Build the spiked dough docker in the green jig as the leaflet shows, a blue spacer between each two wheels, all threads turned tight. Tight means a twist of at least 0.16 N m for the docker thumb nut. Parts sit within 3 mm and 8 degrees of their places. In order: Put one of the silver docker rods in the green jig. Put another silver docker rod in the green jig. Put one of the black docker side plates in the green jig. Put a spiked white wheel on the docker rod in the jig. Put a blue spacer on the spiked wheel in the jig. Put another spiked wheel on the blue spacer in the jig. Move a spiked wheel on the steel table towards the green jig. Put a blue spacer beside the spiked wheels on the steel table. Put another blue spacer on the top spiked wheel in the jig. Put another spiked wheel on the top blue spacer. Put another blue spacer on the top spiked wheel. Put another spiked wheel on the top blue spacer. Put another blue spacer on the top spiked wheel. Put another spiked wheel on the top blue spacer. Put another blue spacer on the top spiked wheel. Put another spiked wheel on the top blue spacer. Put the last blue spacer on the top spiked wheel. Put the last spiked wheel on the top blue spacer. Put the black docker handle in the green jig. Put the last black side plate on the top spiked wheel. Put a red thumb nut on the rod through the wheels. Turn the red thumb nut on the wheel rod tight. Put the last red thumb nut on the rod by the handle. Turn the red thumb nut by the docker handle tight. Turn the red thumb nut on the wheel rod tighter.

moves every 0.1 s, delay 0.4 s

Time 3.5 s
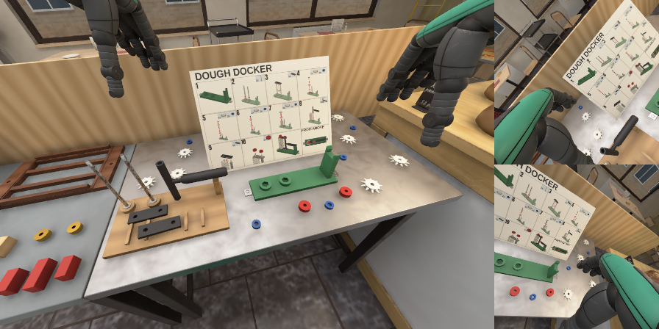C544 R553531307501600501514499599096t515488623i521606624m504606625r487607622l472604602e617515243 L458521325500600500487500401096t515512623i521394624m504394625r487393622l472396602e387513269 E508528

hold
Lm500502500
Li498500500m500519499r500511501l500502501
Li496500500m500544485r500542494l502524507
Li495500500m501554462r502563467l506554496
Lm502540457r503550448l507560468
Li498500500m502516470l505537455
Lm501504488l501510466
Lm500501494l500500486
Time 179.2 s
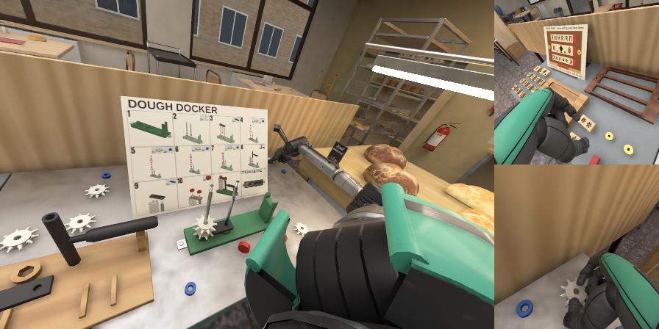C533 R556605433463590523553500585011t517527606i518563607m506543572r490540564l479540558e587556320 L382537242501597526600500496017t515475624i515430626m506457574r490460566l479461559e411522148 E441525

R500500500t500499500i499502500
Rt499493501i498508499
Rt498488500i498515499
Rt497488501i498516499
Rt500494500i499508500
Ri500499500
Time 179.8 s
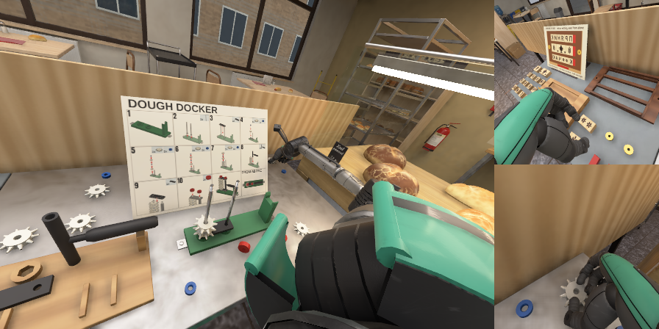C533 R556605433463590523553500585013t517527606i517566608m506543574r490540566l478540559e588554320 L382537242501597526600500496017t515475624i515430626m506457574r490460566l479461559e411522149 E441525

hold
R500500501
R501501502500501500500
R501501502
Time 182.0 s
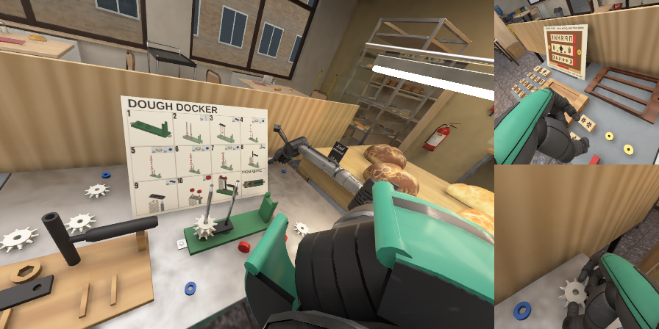C533 R556606434463590524554500584017t517524607i517569608m506543574r490540566l478540559e587554320 L382537242501597526600500496017t515475624i515430626m506457574r490460566l479461559e411522148 E441525

Rt500502501i500499501m500500501r500500501l500499501
Rt500501500
Rt500503499i500497499m500500501r500500501l500500501
Rt500505498i501494497m500500497r500500497l501500497
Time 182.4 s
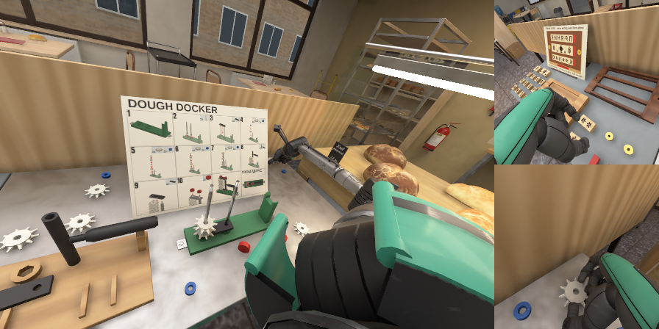C533 R557606434463590524554500584019t516521606i517567607m506543573r490541565l479540559e587554320 L382537242501597526600500496017t515475624i515430626m506457574r490460566l479461559e411522148 E441525

Ri501493497
Rm500500497r500500497l501501497e501490502
Ri501493497m500500497r500500497l501501497e501482505
Rm500500497e501480504
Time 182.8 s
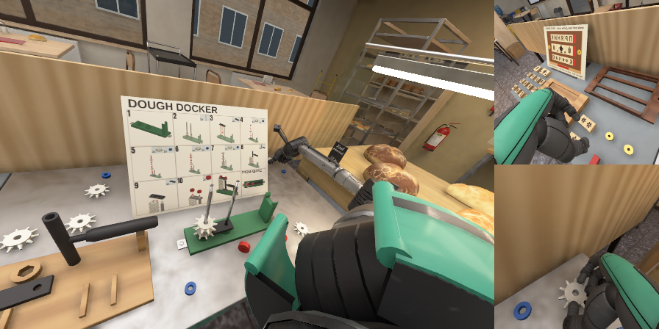C533 R556606434463590524554500584018t517522607i517567608m506543573r490540565l478539559e587554320 L382537242501597526600500496017t515475624i515430626m506457574r490460566l479461559e411522149 E441525

R500501500m500500497r500500497l500500498e500483503
R499501500e499484504
Rm500500497r500501497l500500498
hold
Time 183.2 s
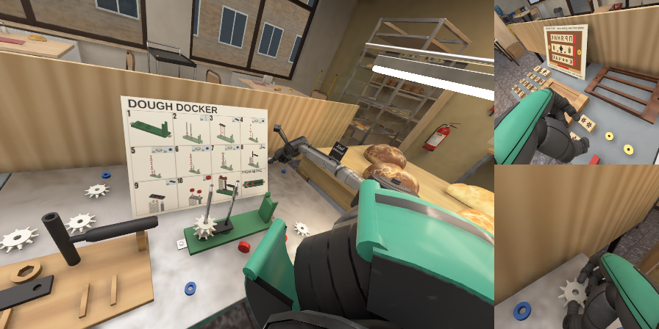C533 R557605434463590524554500584018t517523607i517568608m506543569r490540561l479540555e588548321 L382537242501597526600500496017t515475624i515430626m506457574r490460566l479461559e411522149 E441525

hold
Rm500501498r499501499l500501499
R500502500
hold
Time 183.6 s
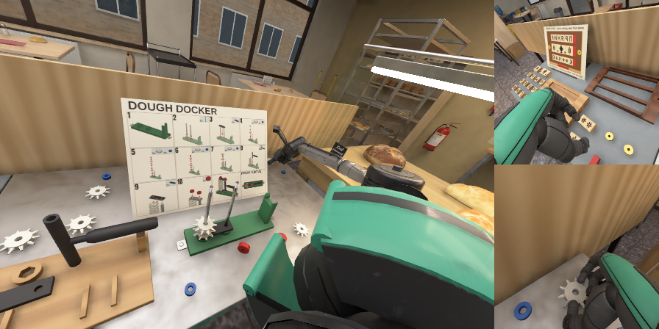C532 R556606434463590524554500584017t517523607i517568608m506543566r491540558l479540553e587545323 L381538242501597526600500496017t515475624i515430626m506457574r490460566l479461559e411522149 E441525

Rm500501499r500502499l500501499
hold
Re486452513 Le499500500
R501502499e485449514
R496503499e482453514
Re481462513
